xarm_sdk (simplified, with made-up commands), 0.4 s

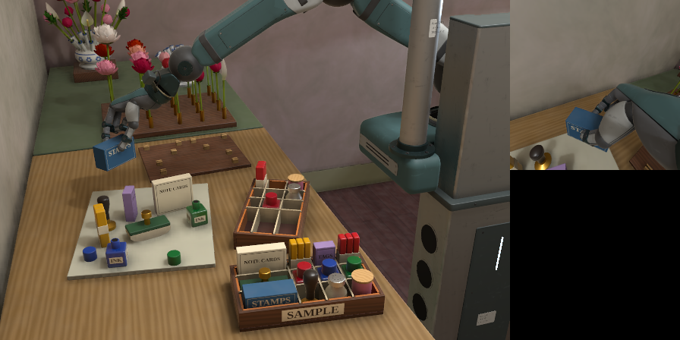R 207 750 160, -36 44 -82, 77 64 0, 19, tips 15 22 124, 15 69 125, 7 44 63. Base. Camera -974 740 637, 87 -23 -44, -26 -96 -2
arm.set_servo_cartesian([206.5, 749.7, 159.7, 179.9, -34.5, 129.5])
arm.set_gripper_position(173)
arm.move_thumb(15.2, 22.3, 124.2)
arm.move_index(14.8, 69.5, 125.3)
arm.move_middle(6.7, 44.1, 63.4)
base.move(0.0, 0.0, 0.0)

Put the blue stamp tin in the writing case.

arm.set_servo_cartesian([153.3, 677.8, 169.3, 179.7, -33.6, 133.2])
arm.set_gripper_position(44)
arm.move_thumb(15.9, 32.4, 122.2)
arm.move_index(16.2, 58.9, 123.0)
arm.move_middle(6.7, 44.1, 63.2)
